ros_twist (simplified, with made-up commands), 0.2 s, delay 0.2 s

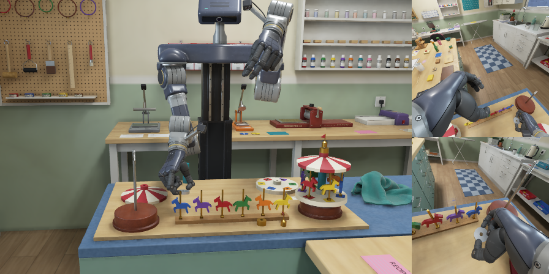R 621 -180 68, 25 34 -91, 77 -64 -2, 17, tips 17 24 107, 17 68 108, 6 44 66, -10 41 59, -22 41 53. L 666 -5 434, 0 -50 -87, -100 0 0, 47, tips 15 -16 125, 24 -78 125, 7 -78 125, -10 -41 66, -21 -39 60. Base. Camera 1675 -220 470, -97 10 -21, 10 100 1

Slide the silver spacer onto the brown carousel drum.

right_twist: {linear: {x: 0.029, y: -0.120, z: 0.174}, angular: {x: 0.00, y: 0.00, z: 0.61}}
right_gripper: {position: 0.002}
right_thumb: {thumb_x: 0.000, thumb_y: 0.005, thumb_z: 0.001}
right_index: {index_x: 0.000, index_y: -0.005, index_z: -0.005}
right_middle: {middle_x: 0.000, middle_y: 0.006, middle_z: -0.006}
right_ring: {ring_x: 0.000, ring_y: 0.001, ring_z: -0.009}
right_little: {little_x: -0.001, little_y: 0.000, little_z: -0.005}
left_twist: {linear: {x: 0.000, y: 0.000, z: 0.000}, angular: {x: 0.00, y: 0.00, z: 0.00}}
left_gripper: {position: 0.047}
left_thumb: {thumb_x: 0.000, thumb_y: 0.000, thumb_z: 0.000}
left_index: {index_x: 0.000, index_y: 0.000, index_z: 0.000}
left_middle: {middle_x: 0.000, middle_y: 0.000, middle_z: 0.000}
left_ring: {ring_x: 0.000, ring_y: 0.000, ring_z: 0.000}
left_little: {little_x: 0.000, little_y: 0.000, little_z: 0.000}
cmd_vel: {linear: {x: 0.000, y: 0.000}, angular: {z: 0.00}}
